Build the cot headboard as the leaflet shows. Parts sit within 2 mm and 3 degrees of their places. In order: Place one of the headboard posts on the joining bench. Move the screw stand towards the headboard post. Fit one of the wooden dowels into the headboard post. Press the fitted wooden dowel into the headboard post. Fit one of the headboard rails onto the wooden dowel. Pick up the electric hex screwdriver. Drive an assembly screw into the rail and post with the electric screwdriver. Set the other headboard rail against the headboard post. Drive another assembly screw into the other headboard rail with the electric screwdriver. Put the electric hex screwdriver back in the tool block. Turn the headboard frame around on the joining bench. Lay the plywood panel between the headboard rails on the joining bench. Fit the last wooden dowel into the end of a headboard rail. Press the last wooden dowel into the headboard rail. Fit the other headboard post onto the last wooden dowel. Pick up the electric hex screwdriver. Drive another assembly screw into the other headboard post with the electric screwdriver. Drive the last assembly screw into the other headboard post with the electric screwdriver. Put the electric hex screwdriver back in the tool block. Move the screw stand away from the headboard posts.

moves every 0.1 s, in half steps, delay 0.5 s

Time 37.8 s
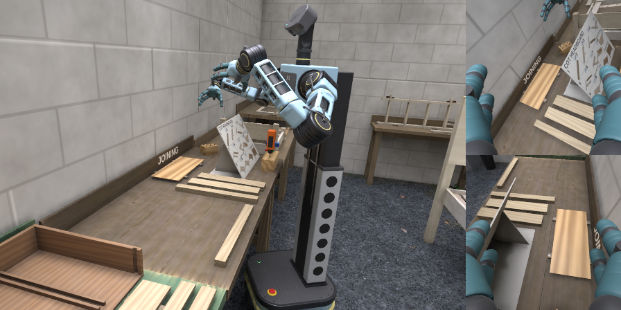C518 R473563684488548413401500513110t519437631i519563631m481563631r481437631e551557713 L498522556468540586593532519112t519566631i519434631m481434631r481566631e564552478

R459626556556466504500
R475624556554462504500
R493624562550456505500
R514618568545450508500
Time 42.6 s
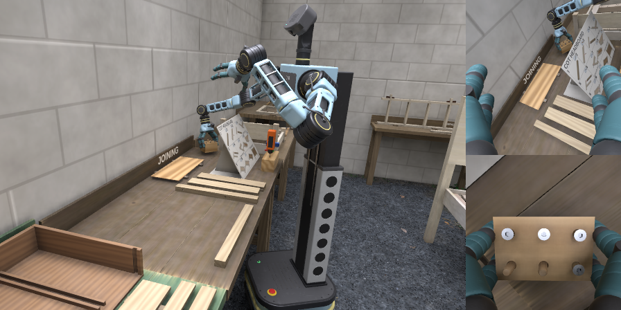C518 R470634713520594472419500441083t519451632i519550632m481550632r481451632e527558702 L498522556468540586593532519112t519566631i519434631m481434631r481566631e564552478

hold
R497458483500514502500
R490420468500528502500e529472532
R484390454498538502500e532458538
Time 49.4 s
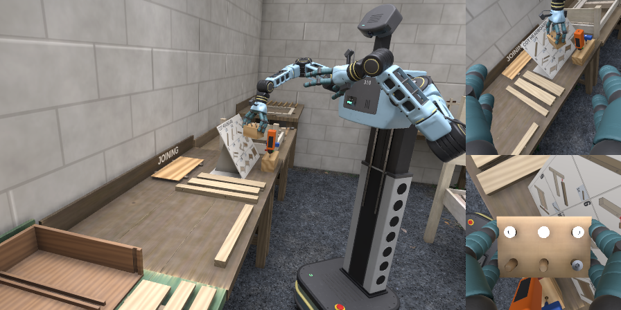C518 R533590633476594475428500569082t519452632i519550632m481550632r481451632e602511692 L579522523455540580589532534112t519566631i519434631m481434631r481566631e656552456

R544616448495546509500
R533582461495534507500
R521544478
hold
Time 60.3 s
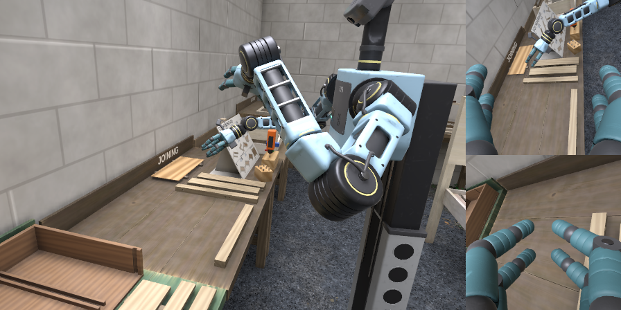C518 R478597562417547469498552585017t519483631i519517631m481517631r481483631e597564590 L509522461496540592594532490112t519566631i519434631m481434631r481566631e547552367

R630540572534536510500
R630542568534536510500
R630542568534536510500
R630542566532536510500
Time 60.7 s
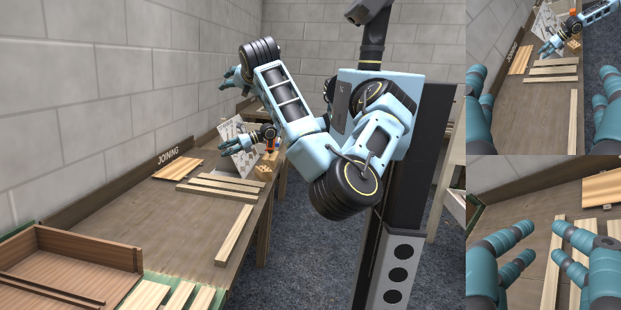C518 R498602577408539494511539591017t519483631i519517631m481517631r481483631e624569581 L509522461496540592594532490112t519566631i519434631m481434631r481566631e547552367

R630542566532536510500
R627542564532536512500
R627544564534536512500
R627544564534534510500
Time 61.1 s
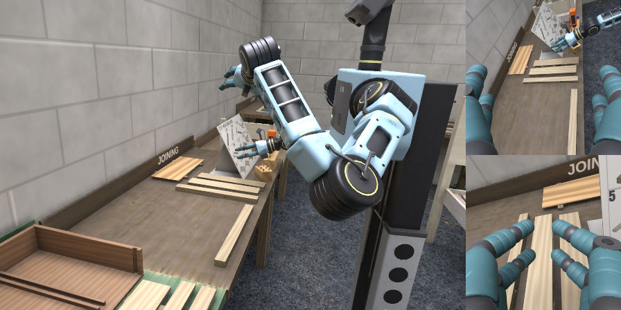C518 R516608587407533516525526593017t519483631i519517631m481517631r481483631e638572566 L509522461496540592594532490112t519566631i519434631m481434631r481566631e547552367

R621542561532534510500
R590530543
R551518524513514504500
hold
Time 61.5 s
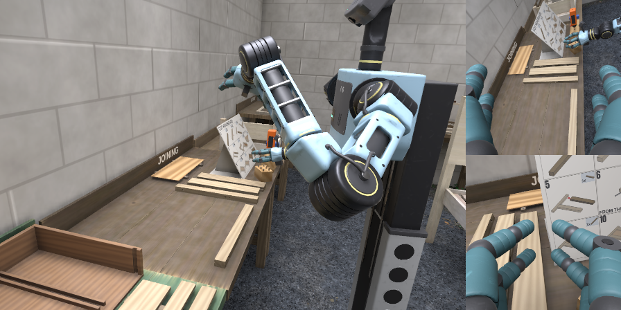C518 R538615600411521541544510589017t519483631i519517631m481517631r481483631e648572544 L509522461496540592594532490112t519566631i519434631m481434631r481566631e547552367

hold
R504500501500502500500
hold
R498510502e491510495
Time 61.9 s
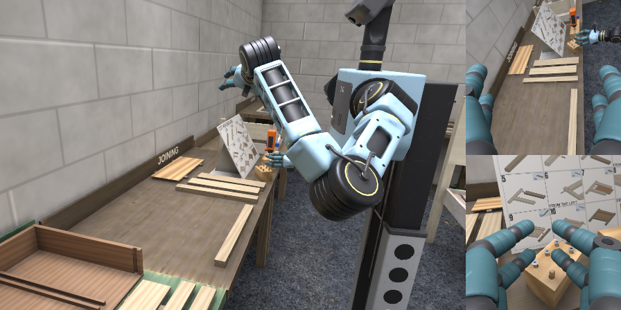C518 R553620607417511555555501584017t519483631i519517631m481517631r481483631e648573536 L509522461496540592594532490112t519566631i519434631m481434631r481566631e547552367

R493528507e478520503
R489542508
R491546507
R497536504
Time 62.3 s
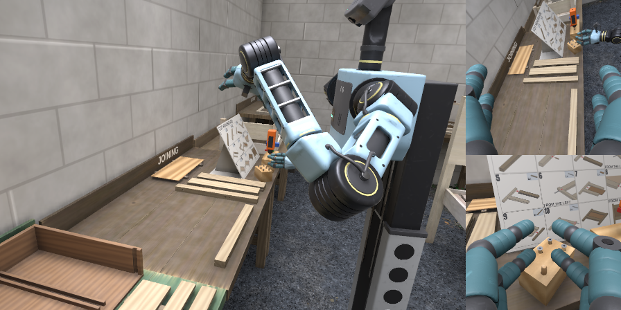C518 R554621608418510556557500582017t519483631i519517631m481517631r481483631e648574535 L509522461496540592594532490112t519566631i519434631m481434631r481566631e547552367

R500522502
hold
hold
hold
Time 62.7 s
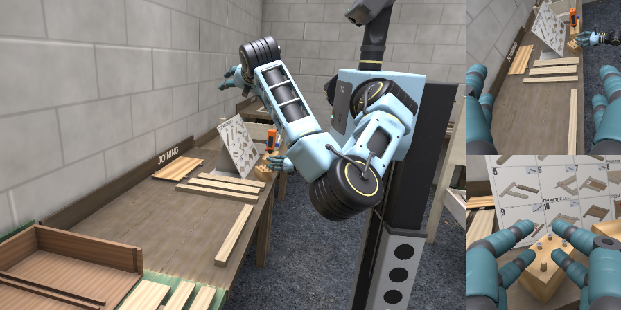C518 R553625609418510556557500582017t519483631i519517631m481517631r481483631e645576535 L509522461496540592594532490112t519566631i519434631m481434631r481566631e547552367

hold
Rt500506500i500496500m500493498r500507498
hold
Rt500506500
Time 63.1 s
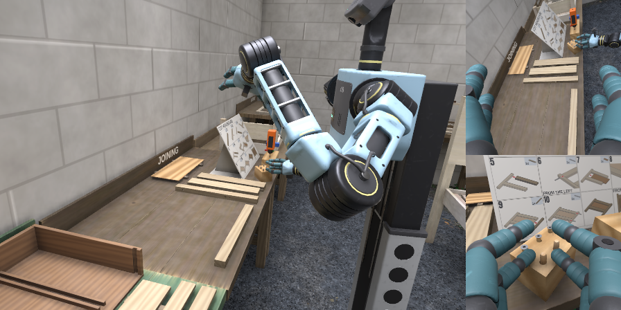C518 R553629609418510556557500582017t519483631i519517631m481517631r481483631e643578536 L509522461496540592594532490112t519566631i519434631m481434631r481566631e547552367

Rt500507498i500495499m500494497r500506497
Rt500506498i500495499m500494497r500506497
Ri500495499
Ri500495499m500494498r500506498
Rt500501500i500495499m500494497r500506497
hold
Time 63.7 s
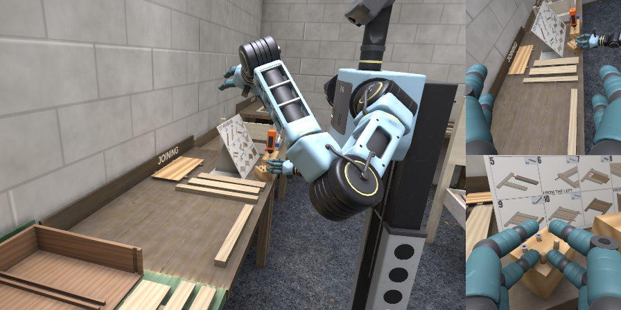C518 R553629609418510556557500582009t519489631i519513631m481511629r481488630e643578536 L509522461496540592594532490112t519566631i519434631m481434631r481566631e547552367

hold
R500492500
R500484500
R502474500
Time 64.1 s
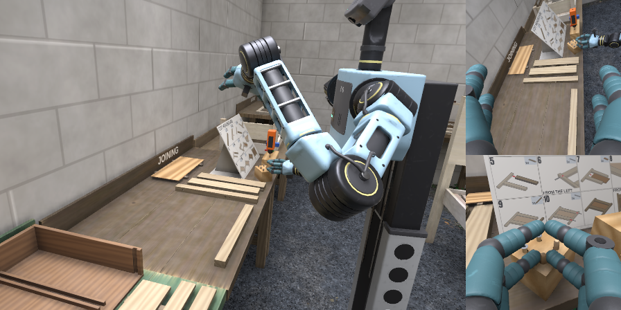C518 R553629609418510556557500582000t519494630i519509630m481510629r481490629e643578536 L509522461496540592594532490112t519566631i519434631m481434631r481566631e547552367

R502464500
R502450500
R502442500
R502454500
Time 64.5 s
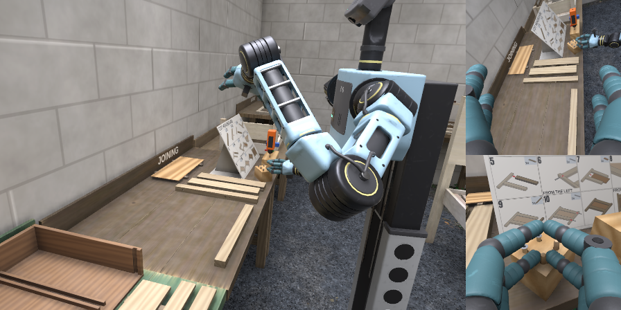C518 R553628609418511556557500582000t519494630i519507630m481510628r481490628e643578536 L509522461496540592594532490112t519566631i519434631m481434631r481566631e547552367

R502472500
hold
hold
hold
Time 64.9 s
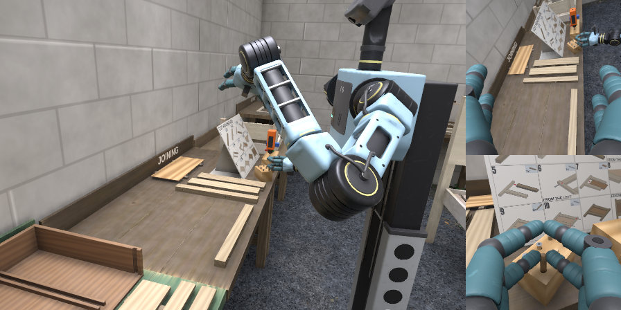C518 R553622609418511556557500582000t519494630i519507630m481510628r481490628e646575535 L509522461496540592594532490112t519566631i519434631m481434631r481566631e547552367

hold
hold
L501500504503498494500
L499500508506496485500
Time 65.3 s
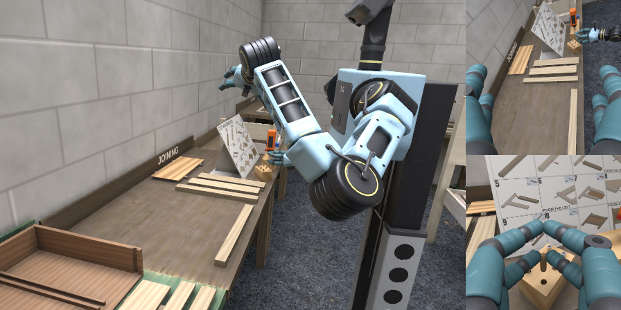C518 R553618609418511556557500582000t519494630i519507630m481510628r481490628e647574534 L509522461496540592594532490112t519566631i519434631m481434631r481566631e547552367

L496500515512492472500
L493500521519488457500
L490502530525484442500
L484502534529480426500e502532518
L479504539535478411500
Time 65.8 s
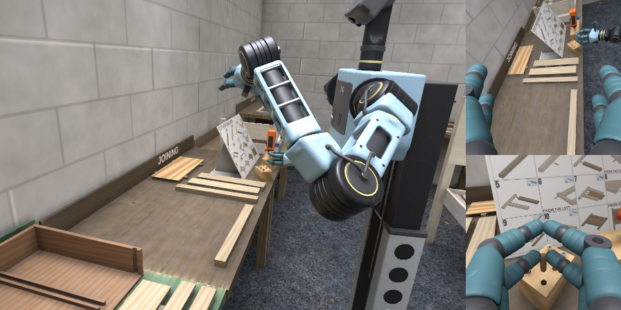C518 R553618609418510556557500582000t519494630i519507630m481510628r481490628e648574534 L509522461496539592595531491112t519566631i519434631m481434631r481566631e547552367

L473506542539478396500
L469510542543478381500e512548529
L463514543547480367500e516554532
L457520544551482352500e521558536
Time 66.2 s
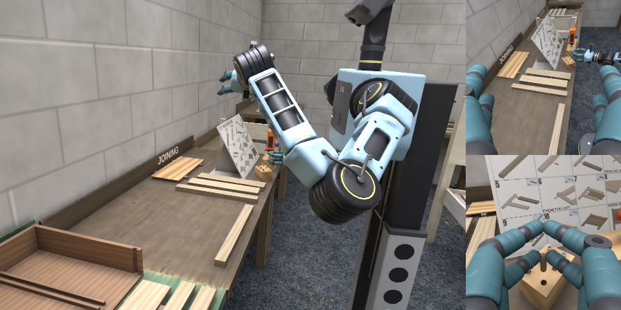C518 R553618609418510556557500582000t519494630i519507630m481510628r481490628e647574534 L507522465499528596600501501112t519566631i519434631m481434631r481566631e547555369

L449530543556486339500e525558539
L445542540562490330500e532560540
L440554536567494322500e538562543
L438570532573498315500e544562547
